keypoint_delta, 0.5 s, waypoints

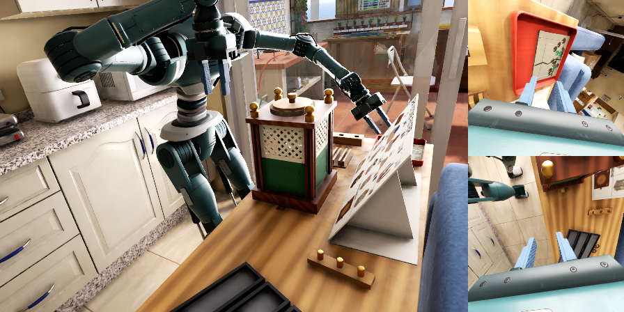R -62 161 726, -1 100 0, 86 1 -51, 40. L 500 446 1039, 44 75 -49, 65 -64 -40, 36. Base. Camera 536, -5 43 90, 99 12 0

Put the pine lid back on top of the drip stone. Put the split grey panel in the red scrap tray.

R499500500501500500500500499 L440410540500500499500500501 B500500500
